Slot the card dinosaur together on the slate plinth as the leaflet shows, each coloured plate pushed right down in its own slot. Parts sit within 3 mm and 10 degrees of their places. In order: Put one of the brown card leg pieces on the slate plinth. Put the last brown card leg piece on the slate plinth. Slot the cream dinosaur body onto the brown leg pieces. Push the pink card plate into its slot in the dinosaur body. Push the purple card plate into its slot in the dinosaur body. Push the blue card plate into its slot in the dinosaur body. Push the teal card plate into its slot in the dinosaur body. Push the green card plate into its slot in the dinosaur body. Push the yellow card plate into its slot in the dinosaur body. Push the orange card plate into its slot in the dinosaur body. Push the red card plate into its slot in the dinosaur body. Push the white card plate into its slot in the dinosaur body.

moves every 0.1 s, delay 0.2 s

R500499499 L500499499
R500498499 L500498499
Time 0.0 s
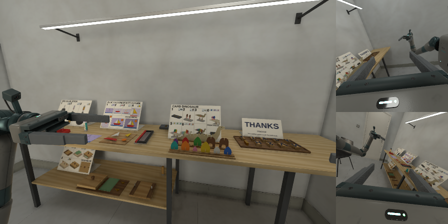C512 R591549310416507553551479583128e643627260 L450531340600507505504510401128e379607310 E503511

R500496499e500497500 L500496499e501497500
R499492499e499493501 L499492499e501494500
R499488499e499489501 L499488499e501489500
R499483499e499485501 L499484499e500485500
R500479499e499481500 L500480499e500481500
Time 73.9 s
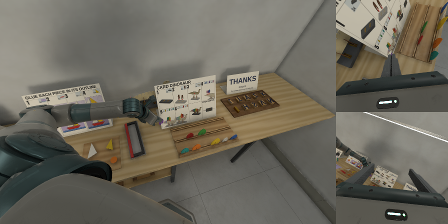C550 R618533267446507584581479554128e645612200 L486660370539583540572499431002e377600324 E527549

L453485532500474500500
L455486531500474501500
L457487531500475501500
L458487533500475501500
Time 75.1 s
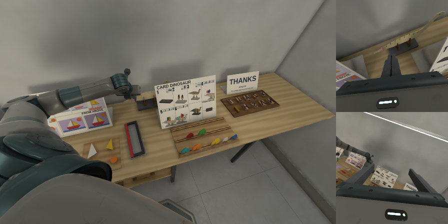C550 R618533267446507584581479554128e645611200 L443648409496583555600499507002e374592326 E527549

L489512533
L492515524
L496514513501499500500
L498510504
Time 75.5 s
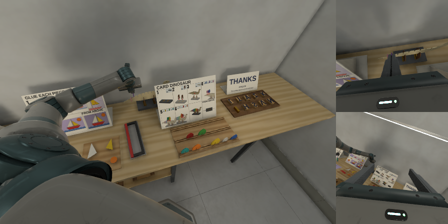C550 R618533267446507584581479554128e645611200 L438650422484583553596500529002e383598331 E527549

hold
hold
hold
hold
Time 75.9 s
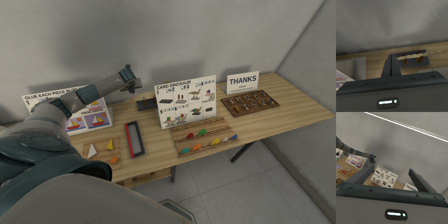C550 R618533267446507584581479554128e645611200 L437654425483583554595500530002e385600332 E527549

hold
hold
L500499499
hold
hold
L500499499
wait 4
L500500499
L500502499
L500505499
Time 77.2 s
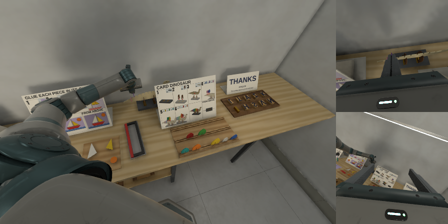C550 R618533267446507584581479554128e645611200 L437654425483583554595500530002e385600332 E527549

L499507499
L499510499
L500511499
L500513499
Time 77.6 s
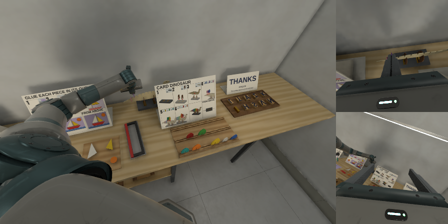C550 R618533267446507584581479554128e645611200 L437656425483583554595500530002e385601332 E527549

L500513499
L499513499
L500513499
L500511499
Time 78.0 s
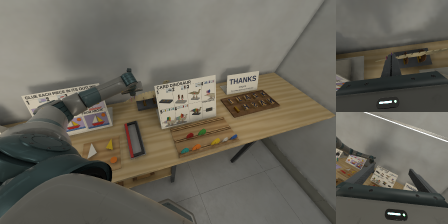C550 R618533267446507584581479554128e645611200 L437660425483583553595500530002e386602331 E527549

L500508499
hold
hold
L499500499
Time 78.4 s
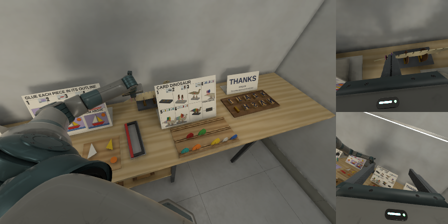C550 R618533267446507584581479554128e645611200 L437664425483583554595500530002e387604330 E527549

hold
hold
L499499499500500500514
L499499499500500500508
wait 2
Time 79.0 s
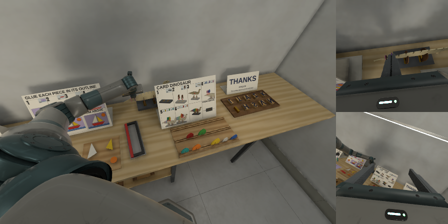C550 R618533267446507584581479554128e645611200 L437664425483583554595500530010e387604330 E527549

L500492499
L500478499
L506465494
L516458483
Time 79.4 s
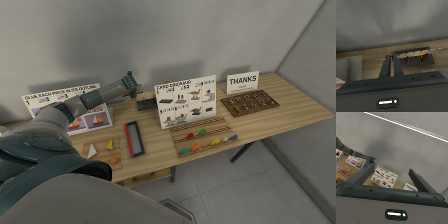C550 R618533267446507584581479554128e645611200 L437664425483583553595500530010e386604330 E527549

L527462473500504500500
L534473466500511500500
L540486461500517500500
L546494455499519500500
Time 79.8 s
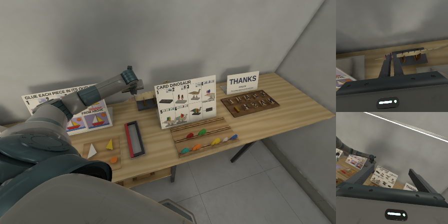C550 R618533267446507584581479554128e645611200 L441653421484583554596499529010e386601332 E527549

L551498450499519500505
L554499448499519500500
L555500447500518500500
L555500447500518500497
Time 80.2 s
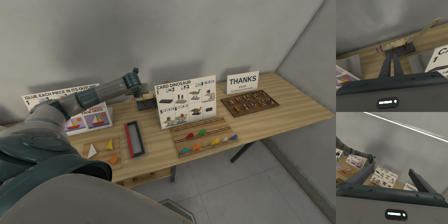C550 R618533267446507584581479554128e645611200 L455649408494583556599500511010e385601331 E527549

L555499446500518500500e519517503
L555499447500518500500e522517505
L556499448499519500500
L558500450499519500500
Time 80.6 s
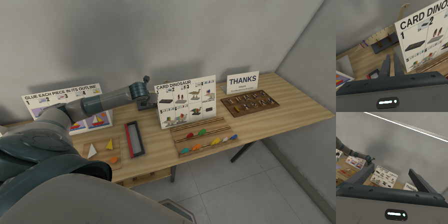C550 R618533267446507584581479554128e645611200 L473649392505583556600500491012e389606331 E527549

L561501453499519500500
L563502456500519499500
L566502461500519499505
L567503464500519500500
